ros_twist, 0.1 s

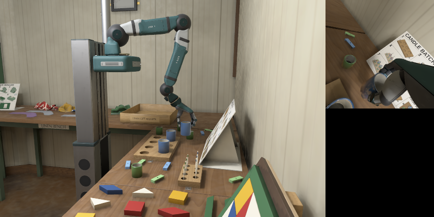R 417 93 120, 0 0 -100, 98 21 0, 49, tips 15 13 124, 22 77 125, 4 78 125. Base. Camera 444 -1296 456, -11 98 -17, 99 11 0

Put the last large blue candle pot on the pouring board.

twist: {linear: {x: -0.176, y: -0.158, z: -0.012}, angular: {x: 0.03, y: -0.01, z: -0.39}}
gripper: {position: 0.034}
thumb: {thumb_x: 0.000, thumb_y: 0.000, thumb_z: 0.000}
index: {index_x: 0.000, index_y: 0.000, index_z: 0.000}
middle: {middle_x: 0.000, middle_y: 0.000, middle_z: 0.000}
cmd_vel: {linear: {x: 0.000, y: 0.000}, angular: {z: 0.00}}
